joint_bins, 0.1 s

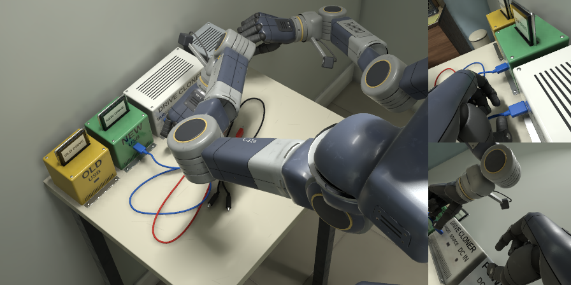R joints -17 51 65 37 49 -91 -125, 638 -3 105, 44 76 -47, -5 54 84, 11, tips 15 29 124, 15 66 125, 6 43 74, -10 40 66, -21 39 59. L joints 13 68 -88 56 36 -106 154, 591 207 37, 29 12 -95, 27 -96 -4, 8, tips 18 -31 106, 18 -63 108, 6 -44 74, -10 -40 66, -21 -39 59. Torso joints 568. Base. Camera -226 610 1112, 53 -32 -78, -59 -80 -7

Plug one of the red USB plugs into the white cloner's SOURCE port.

128 128 128 127 128 128 127 28 128 128 128 128 128 128 128 128 128 128 128 128 128 128 128 131 129 129 137 129 122 130 20 128 128 128 128 128 128 128 128 128 128 128 128 128 128 128 129 128 128 128
